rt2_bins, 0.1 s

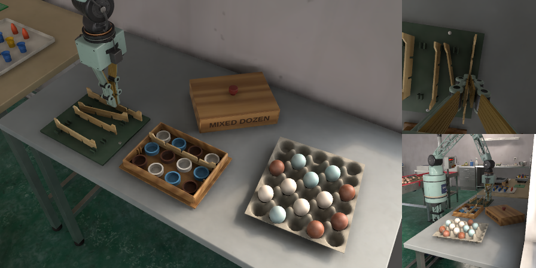R 791 -237 39, 0 0 -100, 100 0 0, 3. Base. Camera 128 -983 876, 59 36 -72, 53 -85 1

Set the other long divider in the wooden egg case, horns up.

0 128 128 136 128 128 128 255 128 128 128
